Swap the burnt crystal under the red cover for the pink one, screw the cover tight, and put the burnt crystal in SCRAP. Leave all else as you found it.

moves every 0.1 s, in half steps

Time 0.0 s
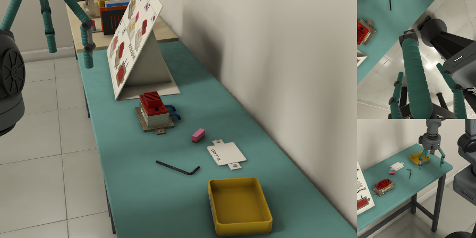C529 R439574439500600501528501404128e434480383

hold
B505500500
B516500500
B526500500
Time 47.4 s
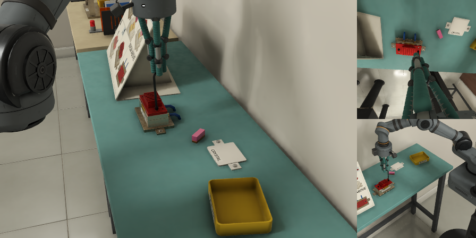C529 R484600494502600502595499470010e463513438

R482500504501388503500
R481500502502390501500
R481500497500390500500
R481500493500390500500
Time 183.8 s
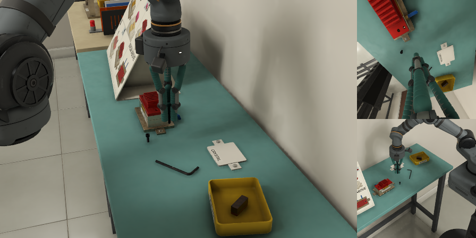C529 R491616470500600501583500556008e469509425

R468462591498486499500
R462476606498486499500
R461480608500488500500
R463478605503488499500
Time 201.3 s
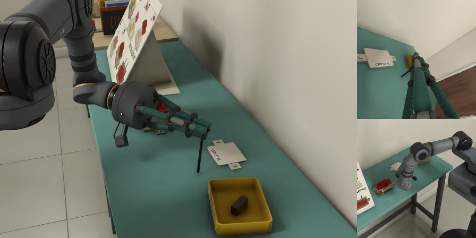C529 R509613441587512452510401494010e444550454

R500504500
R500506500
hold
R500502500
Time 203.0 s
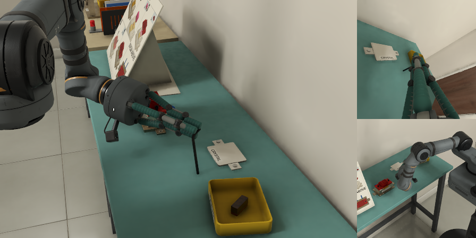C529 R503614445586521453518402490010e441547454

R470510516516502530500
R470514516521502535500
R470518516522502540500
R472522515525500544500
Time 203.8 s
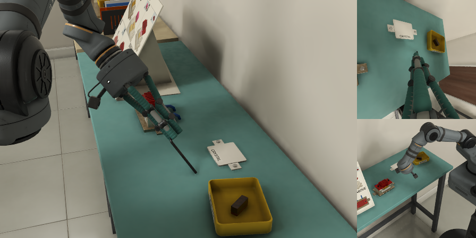C529 R493619450563570466561429466010e445522439

R506482496507488513500
R513464491507472521500
R517456488510450538500
R514460489512432551500
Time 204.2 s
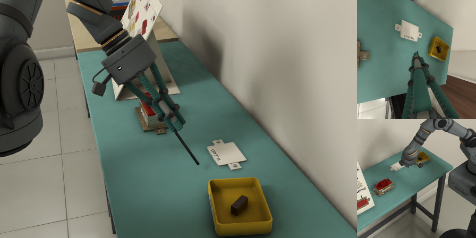C529 R496612449553584488582446483010e450508423

R508466493507438548500
R506474496501450538500
R504480500497456532500
R505478498496456531500
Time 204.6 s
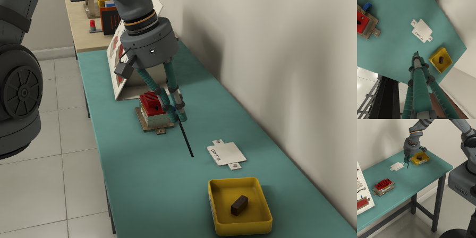C529 R497606447528596505594472518010e459495405

R508476493492456530500
R506476492489456530500
R503476495487456530500
R504476497491464522500
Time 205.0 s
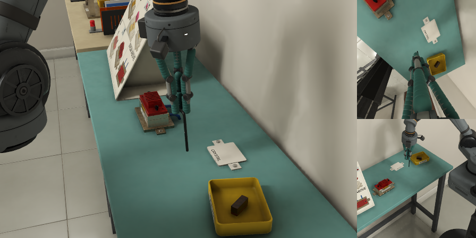C529 R499600446505600503587494549010e467493403

R505476494493476514500
R504482493496486507500
hold
hold
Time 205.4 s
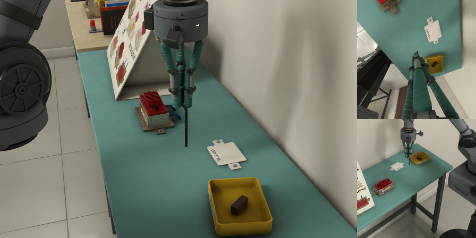C529 R499597445500600501583499556010e469493403

hold
hold
R496490513500492500500
R487480531500478500500
R471482562500450500500
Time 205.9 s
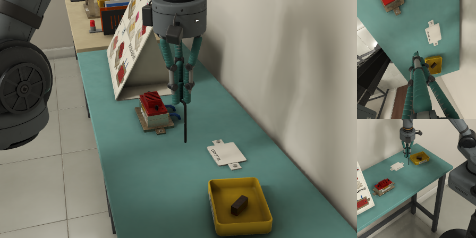C529 R498595448500600501578499562010e468493405

R458490589500426500500
R452496601502414501500
R452496599504414502500
R452494597504414502500
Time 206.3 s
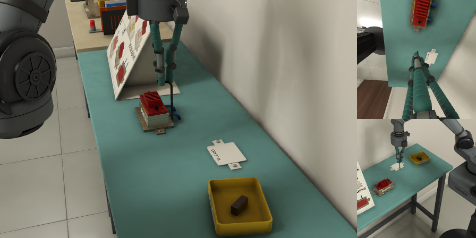C529 R488593468499600501528499596010e464497419

R452494595504414502500
R458500584504424502500
R470508565504438502500
R484518537504462502500
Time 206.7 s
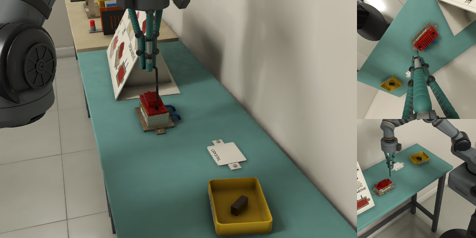C529 R479593486496600501472498596010e461502433

R496524512503484499500
R499516502503494499500
hold
hold
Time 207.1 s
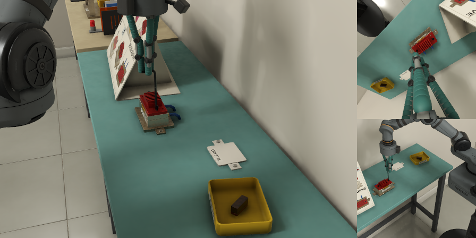C529 R478597488497600502464497593010e461504435

hold
hold
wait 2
R503504499
R504508500
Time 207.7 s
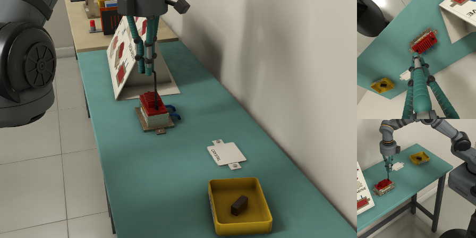C529 R478597488496600502464497593010e461504435

R503508499
R503508499
hold
hold
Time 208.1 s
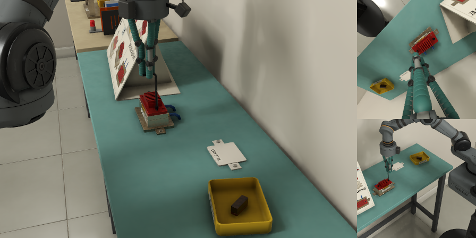C529 R479599488496600502464497593010e461505435

hold
R500500500
R500502500
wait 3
R502502501500504500500
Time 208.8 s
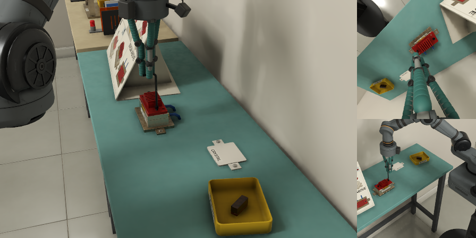C529 R479599488496600502464497593010e461505435

R501502503500518500500
R499502506500534500500
R500502509498544499500
R500502509498548499500
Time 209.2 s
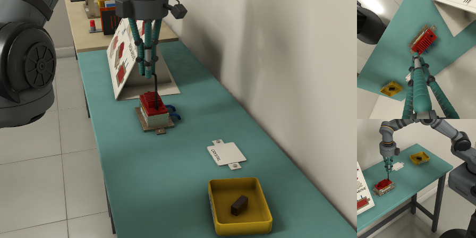C529 R478599489497600502486497599010e461505436

R503502508501552498500
R503502508501554498500
R504502509500556500500
R506502510500558500500
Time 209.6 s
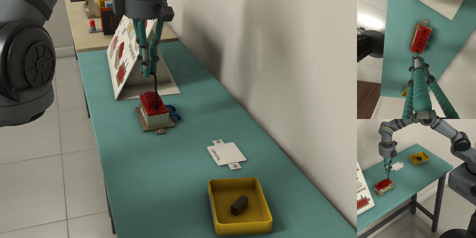C529 R479599491498600503527497596010e461505437

R507502508501562498500
R507502508501568498500e500508500
R510502507501576498500
R513502506500584500500
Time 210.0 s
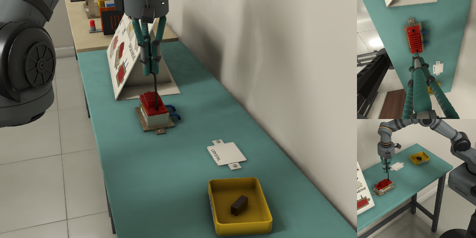C529 R480599493500600504571497570010e461506437

R515502505500590500500
R515502505499596497500
R515502501499602497500
R514502498501606498500
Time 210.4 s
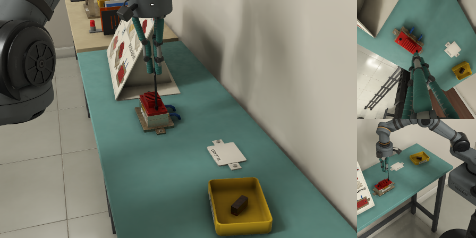C529 R483599493503600502600497505010e461507439

R516502495501608498500
R515502492500608500500
R513502491500608500500
R510502489501608498500
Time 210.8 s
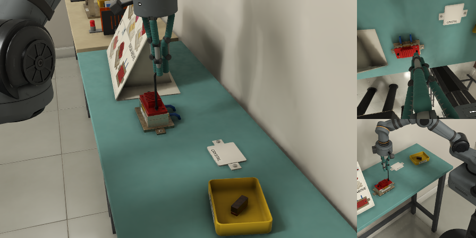C529 R486599492503600500572497430010e462507440

R506502487499608497500
R505502485499608497500
R501502485499608497500e504502493
R497502483499608497500
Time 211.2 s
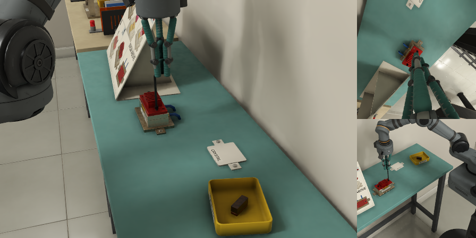C529 R487599488502600497498497400010e463507439

R495502484501608498500
R491502487501608498500
R487500489498608499500
R486500493498608499500
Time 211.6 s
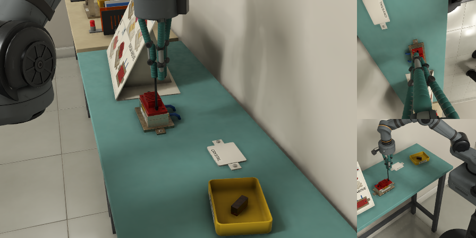C529 R485599485500600496425498434010e463506437

R485502495498608499500
R483502498500606500500
R486502502500600500500
R487502504499590502500
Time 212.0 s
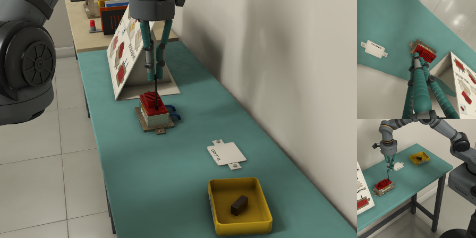C529 R482599484497600498400498507010e462504436

R490502506500568500500
R493502505500548500500
R496502503500526500500
hold
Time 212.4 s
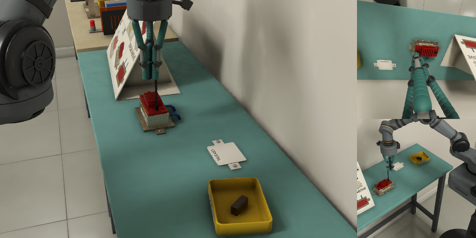C529 R480599485496600498410497544010e462503436

hold
R503494504497492501500
R504486504496482500500
R505488503498466499500
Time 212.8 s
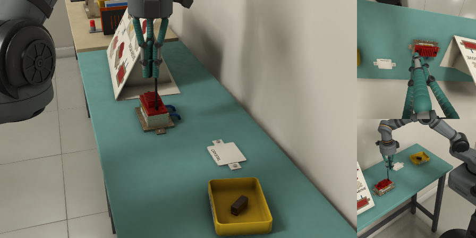C529 R481598486496600497408498539010e462504437

R505496498500448500500
R511500496500428500500
R514500498500412500500
R515500501500400500500
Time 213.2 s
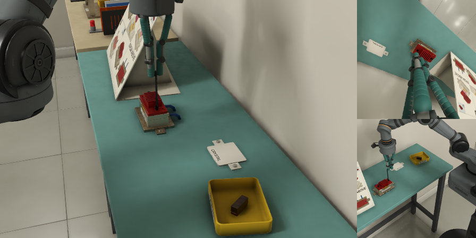C529 R483597485499600495401498488010e462504438

R514500503500394500500e504510497
R515500505500392500500
R514500507502390501500
R512500513502390501500
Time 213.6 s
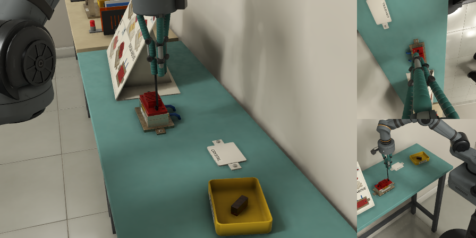C529 R486597486503600496441498419010e462505438

R508500515500392500500
R505500516500390500500
R502500514499390502500
R497500514499390502500
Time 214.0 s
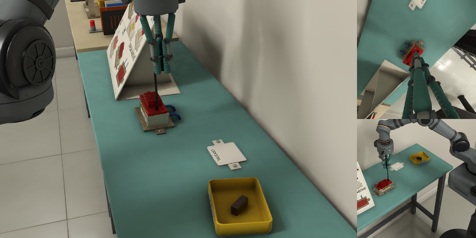C529 R487597490505600499520498402010e462506438

R495500515502392501500
R491500513502392501500
R490500511499390502500
R487500509499390502500
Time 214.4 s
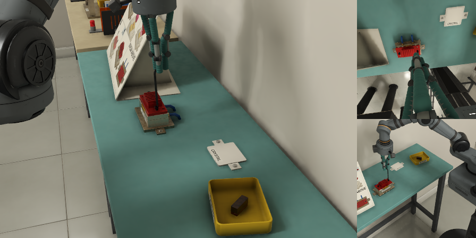C529 R486597493504600503586498448010e462506438

R485500508502390501500
R483500503502390501500
R483500498499392502500
R486500497500392500500
